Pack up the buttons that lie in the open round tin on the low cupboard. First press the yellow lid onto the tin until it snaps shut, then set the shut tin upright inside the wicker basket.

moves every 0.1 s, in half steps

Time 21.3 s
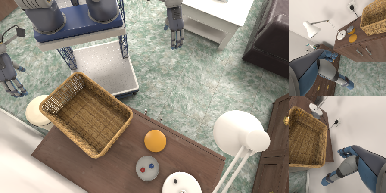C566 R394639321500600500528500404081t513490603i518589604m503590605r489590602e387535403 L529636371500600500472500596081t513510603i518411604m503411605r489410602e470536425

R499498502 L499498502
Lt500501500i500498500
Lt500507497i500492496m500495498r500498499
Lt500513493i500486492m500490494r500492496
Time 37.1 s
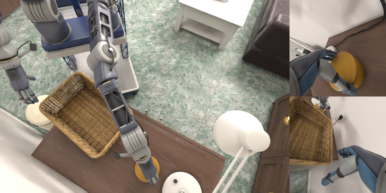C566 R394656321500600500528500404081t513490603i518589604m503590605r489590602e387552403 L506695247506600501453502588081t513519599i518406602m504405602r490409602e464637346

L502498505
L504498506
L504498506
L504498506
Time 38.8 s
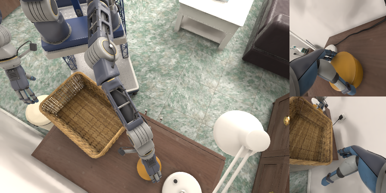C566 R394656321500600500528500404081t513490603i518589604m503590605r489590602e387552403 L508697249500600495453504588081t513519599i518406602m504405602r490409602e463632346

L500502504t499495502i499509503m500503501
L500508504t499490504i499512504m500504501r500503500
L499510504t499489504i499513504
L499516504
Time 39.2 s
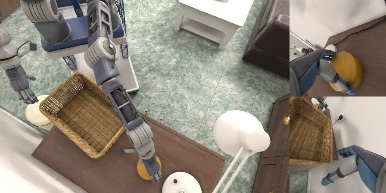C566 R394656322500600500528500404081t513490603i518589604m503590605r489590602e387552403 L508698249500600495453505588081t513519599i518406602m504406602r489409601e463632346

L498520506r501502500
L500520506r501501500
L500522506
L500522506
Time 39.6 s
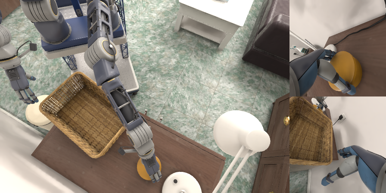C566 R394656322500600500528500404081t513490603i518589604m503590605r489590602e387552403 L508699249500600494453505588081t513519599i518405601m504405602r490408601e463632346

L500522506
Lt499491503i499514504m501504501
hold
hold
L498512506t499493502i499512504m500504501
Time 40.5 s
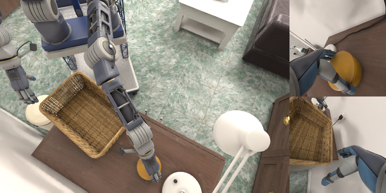C566 R394657321500600500528500404081t513490603i518589604m503590605r489590602e387552403 L508698250500600495453504588081t513518599i518405601m504405602r490408601e463632346

L499466502r500501501
L501450503
L499438502t499495502r500502501e496476500
L499418502r500504501e492470503
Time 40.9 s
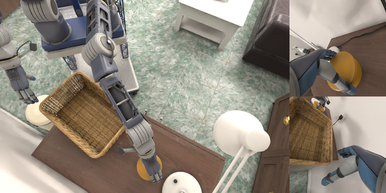C566 R394656321500600500528500404081t513490603i518589604m503590605r489590602e387552403 L508689249500600495453504588081t513519599i518405601m504405602r490407601e462627347

L497406503e497460507
L493396508e494448510
L486398514500502500500
L468408528500506500500i499510503m500502500r501502501
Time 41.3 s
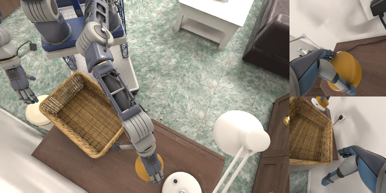C566 R394656321500600500528500404081t513490603i518589604m503590605r489590602e387552403 L506668251500600495454504588081t513519599i518406601m504406602r489409601e459616349

L448426544500508500500
L431450557500510500500
L423474567502510501500
L419490570502508501500
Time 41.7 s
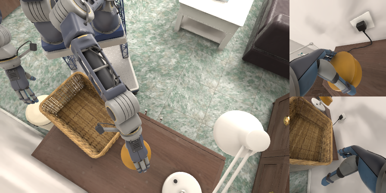C566 R394657321500600500528500404081t513490603i518589604m503590605r489590602e387552403 L492656262499600495460504591081t513519599i518406601m504405602r490408602e445595358

L419498570501508498500
L418500569501508498500e446442556
L418498569502508501500e452446557
L420498568502510501500e461450558
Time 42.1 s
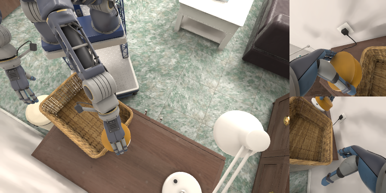C566 R394656321500600500528500404081t513490603i518589604m503590605r489590602e387552403 L474656276500600495465504594081t513519599i518406601m504405602r490408602e433581371

L420498568500510500500
L418500569500508500500
L420506568502508501500
L424524563502508501500
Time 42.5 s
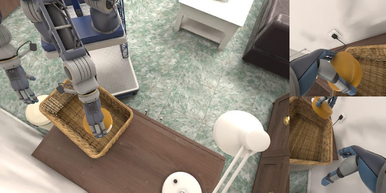C566 R394657321500600500528500404081t513490603i518589604m503590605r489590602e387552403 L456657291499600495472504596081t513519599i518406601m504405602r490408602e427571385

L433544558500506500500
L451566543
L470582527
L485590516502500501500
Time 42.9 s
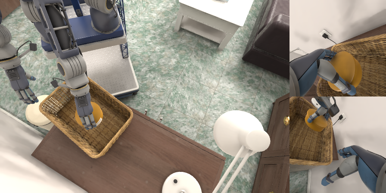C566 R394656321500600500528500404081t513490603i518589604m503590605r489590602e387552403 L445671300499600495475504597081t513519599i518406601m504405602r490408602e431569385

L493588506e565530442
L497578501e551536445
L497564501e537534454
L499546502e524528466
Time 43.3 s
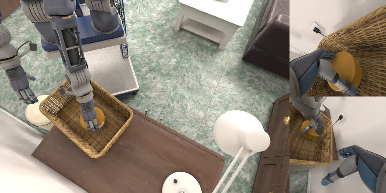C566 R394656321500600500528500404081t513490603i518589604m503590605r489590602e387552403 L444689300499600496475503597081t513519599i518406601m504405602r490408602e443576374

L499532502e515520478
L499516502e509512488
Le504504495
hold
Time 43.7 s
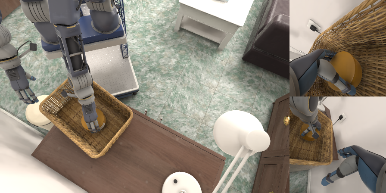C566 R394656321500600500528500404081t513490603i518589604m503590605r489590602e387552403 L444693300499600496475503597081t513519599i518406601m504405602r490408602e445579371

hold
hold
hold
L501498503
L501504503
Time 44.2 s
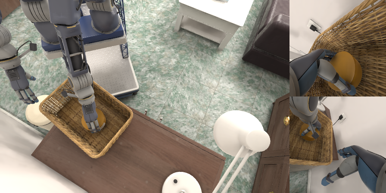C566 R394656321500600500528500404081t513490603i518589604m503590605r489590602e387552403 L444693300499600496475504597081t513519599i518406601m504405602r490408602e445579371

L500508500
L500510500
L499510502
L499510504
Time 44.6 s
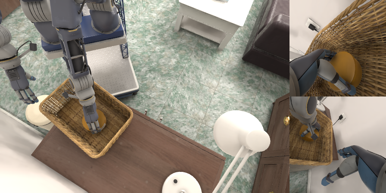C566 R394656321500600500528500404081t513490603i518589604m503590605r489590602e387552403 L444696300499600496475503597081t513519599i518406601m504405602r490408602e446580369

L499508502
L501510503
L499498502
hold
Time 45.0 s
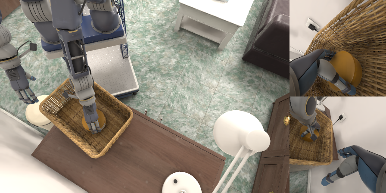C566 R394657321500600500528500404081t513490603i518589604m503590605r489590602e387552403 L444696300499600496475504597081t513519599i518405601m504405602r490408602e446581369

hold
L501498503
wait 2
Lt498496501i500506502m499501500
Lt500499500i500501500m500501500r500501500
Lt500502499i500499499m500498499r500498499
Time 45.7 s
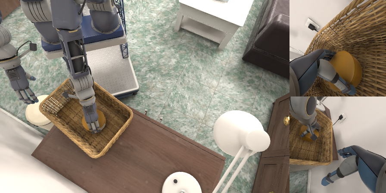C566 R394656321500600500528500404081t513490603i518589604m503590605r489590602e387552403 L444696300499600496475504597081t513519599i518405601m504405602r490408601e446581369

Lt502504498i500497498m500496498r500496498
Lt500506496i500493495m500493495r500491495
Lt497507494i500490493m500491494r500489492
Lt497504496i500493495r500492494
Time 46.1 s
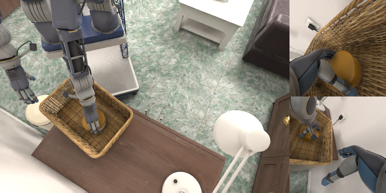C566 R394656321500600500528500404081t513490603i518589604m503590605r489590602e387552403 L444696300499600496475503597081t513526595i518397596m504398597r490399596e446581369

Lt500502498r500494495
L499494502t501500500
L499484502
L499470502
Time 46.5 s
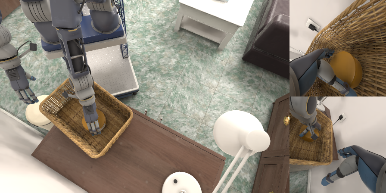C566 R394656321500600500528500404081t513490603i518589604m503590605r489590602e387552403 L444695300499600496475504597081t512528593i518394593m504394595r489394592e445580370

L499448502
L501428503
L501416503
L501410503
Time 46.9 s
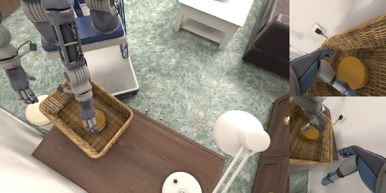C566 R394656321500600500528500404081t513490603i518589604m503590605r489590602e387552403 L444681301499600496475503597081t512528593i518394593m504394595r489393592e439572379

L499410502
L497416501
L499422502
L501426503
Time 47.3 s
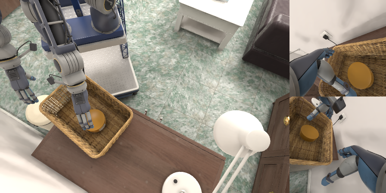C566 R394657321500600500528500404081t513490603i518589604m503590605r489590602e387552403 L444663301499600496475503597081t512528593i518394593m504394595r489393592e423568391

L502432501
L502460501
L501486503
hold
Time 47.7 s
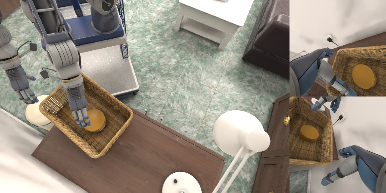C566 R394657321500600500528500404081t513490603i518589604m503590605r489590602e387552403 L444654300499600496475503597081t512528593i518394593m504394595r489393592e419568395

hold
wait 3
L502500501
hold
L501498503
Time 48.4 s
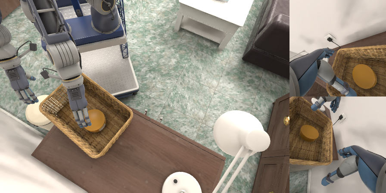C566 R394656321500600500528500404081t513490603i518589604m503590605r489590602e387552403 L444654300499600496475503597081t512528593i518394593m504394595r489393592e419568395

hold
hold
hold
hold
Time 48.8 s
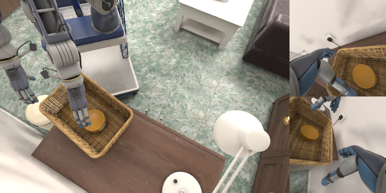C566 R394656321500600500528500404081t513490603i518589604m503590605r489590602e387552403 L444654301499600496475503597081t512528593i518394593m504394595r489393592e419568395

hold
hold
hold
hold
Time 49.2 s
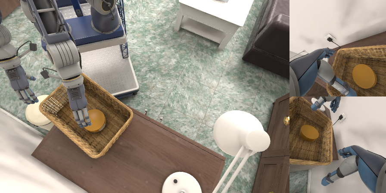C566 R394656321500600500528500404081t513490603i518589604m503590605r489590602e387552403 L444654301499600496475503597081t512528593i518394593m504394595r489393592e419568395

done
